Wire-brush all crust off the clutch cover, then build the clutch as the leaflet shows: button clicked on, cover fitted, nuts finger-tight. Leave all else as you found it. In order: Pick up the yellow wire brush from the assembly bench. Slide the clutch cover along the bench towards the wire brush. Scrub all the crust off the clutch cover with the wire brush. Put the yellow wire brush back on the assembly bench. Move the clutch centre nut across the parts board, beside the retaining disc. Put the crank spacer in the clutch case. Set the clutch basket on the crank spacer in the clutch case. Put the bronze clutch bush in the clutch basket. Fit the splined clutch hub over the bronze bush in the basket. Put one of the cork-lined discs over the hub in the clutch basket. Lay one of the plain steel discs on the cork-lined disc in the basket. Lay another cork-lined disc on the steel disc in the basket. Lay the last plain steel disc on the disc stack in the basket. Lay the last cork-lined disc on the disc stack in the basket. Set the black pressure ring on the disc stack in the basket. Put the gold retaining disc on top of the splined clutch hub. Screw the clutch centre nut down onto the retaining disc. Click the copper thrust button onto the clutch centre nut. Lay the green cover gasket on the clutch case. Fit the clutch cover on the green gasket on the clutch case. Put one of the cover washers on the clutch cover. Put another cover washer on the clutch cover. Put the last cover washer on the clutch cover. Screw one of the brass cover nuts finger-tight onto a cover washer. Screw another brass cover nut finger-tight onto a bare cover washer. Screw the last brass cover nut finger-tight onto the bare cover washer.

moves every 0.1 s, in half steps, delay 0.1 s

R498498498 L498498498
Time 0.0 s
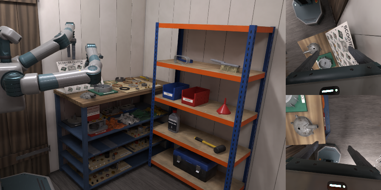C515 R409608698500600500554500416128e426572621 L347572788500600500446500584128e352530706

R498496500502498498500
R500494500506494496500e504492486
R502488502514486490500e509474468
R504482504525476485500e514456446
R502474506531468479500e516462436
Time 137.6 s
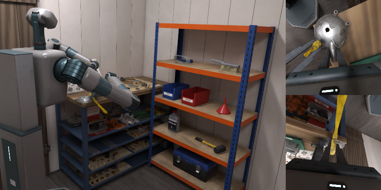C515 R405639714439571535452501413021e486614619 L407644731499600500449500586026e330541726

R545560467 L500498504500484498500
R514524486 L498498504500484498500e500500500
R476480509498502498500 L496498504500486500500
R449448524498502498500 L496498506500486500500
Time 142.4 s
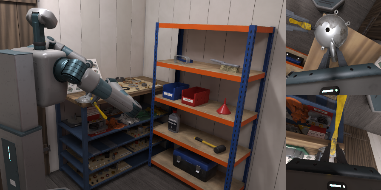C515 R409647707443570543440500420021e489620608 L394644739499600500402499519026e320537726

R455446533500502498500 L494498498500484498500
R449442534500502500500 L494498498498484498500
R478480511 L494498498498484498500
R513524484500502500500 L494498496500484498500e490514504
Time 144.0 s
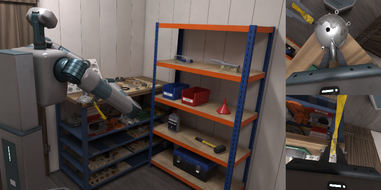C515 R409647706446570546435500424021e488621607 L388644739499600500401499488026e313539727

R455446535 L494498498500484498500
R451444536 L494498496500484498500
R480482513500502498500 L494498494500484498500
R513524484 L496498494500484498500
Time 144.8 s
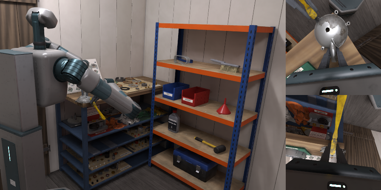C515 R408647706447570547434500425021e488622606 L385644739499600500404499473026e311538727

R457446535498502498500 L494498494500484498500
R453444538 L494498494500484498500
R480480513500504498500 L496498494500484498500
R513524484 L498498492500484498500
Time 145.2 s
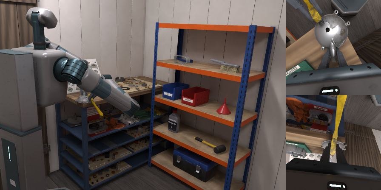C515 R403639711448571547433500426021e485620613 L384644738499600500406499466026e309538727

R535554461 L498498492500482498500
R539560459500502500500 L498498492500482498500
R511522484500502500500 L498498492500484498500e492514502
R479480515 L496498492500484498500e490518502
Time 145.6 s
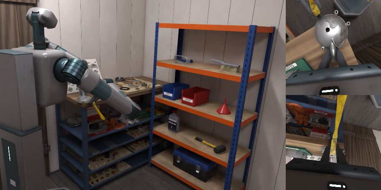C515 R408647705448570549432500427021e488623606 L383644738499600500409499458026e308538727

R457446537498502500500 L496498492500484498500e490516502
R453442540 L496498492500484498500
R480480513500502500500 L498498492500484498500
R511524484502502500500 L498498490500484498500
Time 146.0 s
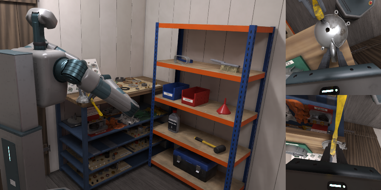C515 R402639711449571548431500428021e485621613 L381644737499600500413499451026e306540727

R533556461502502500500 L500498490500484498500
R537560457500502500500 L500498490500484498500
R511522484498502500500 L500498492500486498500
R481480515 L498498492500486498500
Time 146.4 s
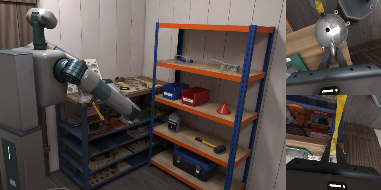C515 R408646705449570550430501429021e487624605 L380644736499600500417499444026e305539727

R457448539498502498500 L496498492500484498500
R455444541 L496498492500484498500
R480480513500504500500 L498498490500484498500
R511524484 L500498490500486498500
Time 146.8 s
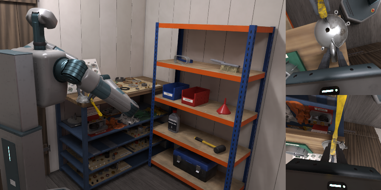C515 R402639710451571550429500429021e484621613 L379644736499600500422499438026e303539727

R533556459 L500498488500484498500
R537560457500502500500 L500498488500484500500
R511524484 L500498490500484500500
R481482515498502498500 L498498492500486498500
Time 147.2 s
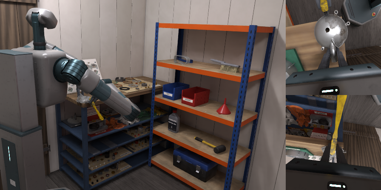C515 R407646704450570551428500431021e487625605 L378644734499600500427499432026e302539727

R459448539 L500498494500490498500
R455444543
R481482517
R511524484 L504498494
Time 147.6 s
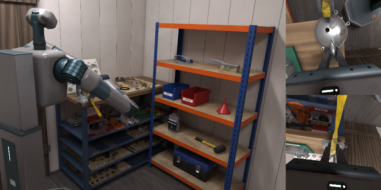C515 R402639710451571551428500431021e484622612 L377644734499600500430499428026e302539727

R533556461
R537560457
R513524484
R486484514
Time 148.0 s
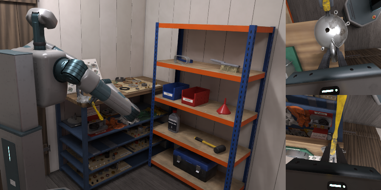C515 R407647704451570552427500431021e487625605 L377644734500600500430499428026e302539727

R475470523
R481480517
hold
hold
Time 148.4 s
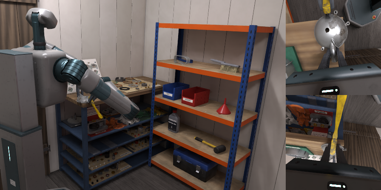C515 R405643707451571551427500431021e485624608 L377644734500600500430500428026e302539727

hold
R479478519
R469462529
R484484513
R511524484
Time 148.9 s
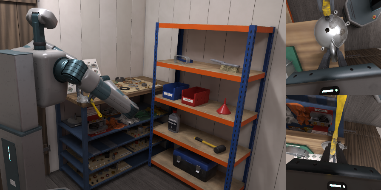C515 R402639709451571551428500431021e484622612 L377644734499600500431500428026e302539726

R533556463
R537560459
R513524484
R481480515 L504498494
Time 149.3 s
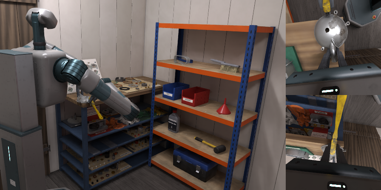C515 R406645705451570552428500431021e486625605 L377644734499600500430500428026e302539727

R461448539
R457444543
R481482517
R510524486
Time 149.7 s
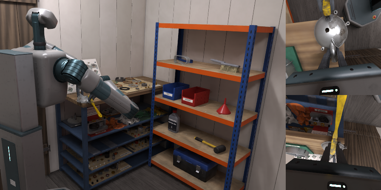C515 R403640709451571551428500431021e484623612 L377644734500600500431500428026e302539727

R533556463
R535560457
R513524484
R486482512
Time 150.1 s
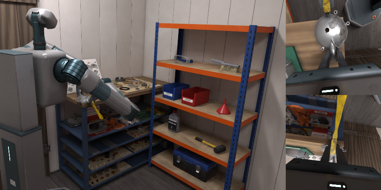C515 R406645705451570552428500431021e486625605 L377644734500600500431500428026e301539727

R483460515 L502498494500498500500
R494462502 L500498492500494498500
R515468484504498504500 L498498492500490500500
R523470475510496510500 L496498490500488500500
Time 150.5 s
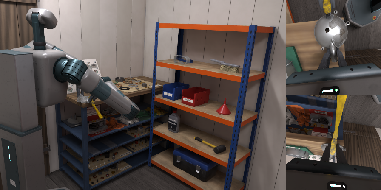C515 R405642706451571551428500431021e486624608 L378644734500600500431500427026e302539726

R521486477515490519500 L496498490500488500500
R517500483521486527500 L494498490500488500500
R512510488525482531500 L494498492500488500500
R514512488529484533500 L494498492500488500500
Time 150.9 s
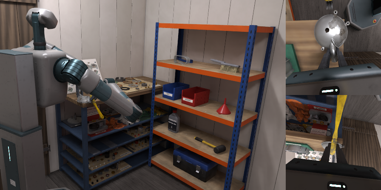C515 R408639703442561553432499427021e490625598 L377644732500600500437500422026e301539726

R514512488529484533500 L494498492500488500500
R514510488527484533500 L494498492500488500500
R514510490527484531500 L494498492500488500500
R508510492525486527500 L496498492500488500500
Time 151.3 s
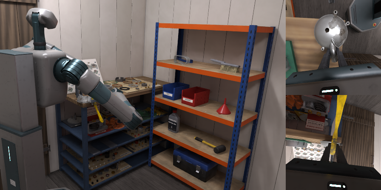C515 R411642701425538555440498420021e490631585 L376644731500600500443500418026e300539726

R492508502517490519500 L496498492500490500500e504496500
R476506511510496510500 L496498492500492500500e504496500
R469506517 Le504498500
R471500515
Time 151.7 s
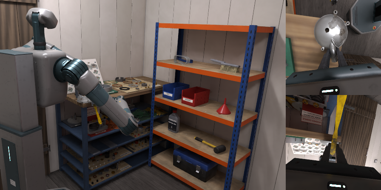C515 R411644701418521553446500416021e483637583 L375644730500600500449500414026e300538726

R478474511
R484454507
R492480502
R500528496
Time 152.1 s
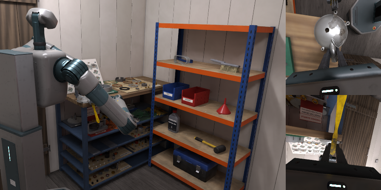C515 R407641704418521553446500416021e483637586 L375644730500600500449500414026e299538726

R506566492
R508570490
R500526496
R490472502
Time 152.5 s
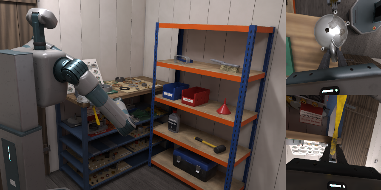C515 R408648703418520553446500416021e480640584 L375644730500600500449500414026e299538726

R484430507
R484426507
R490472502
R500526494
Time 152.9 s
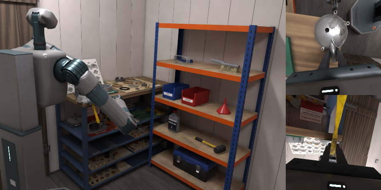C515 R407641704418521553446500416021e483637586 L375644730500600500449500414026e299538726

R506566490
R508570490
R500526496
R492470502
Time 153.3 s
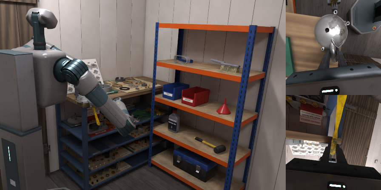C515 R408648703418520553446500416021e480640584 L375644730500600500449500414026e300538726

R484430507
R484428507
R490472502
R500526496
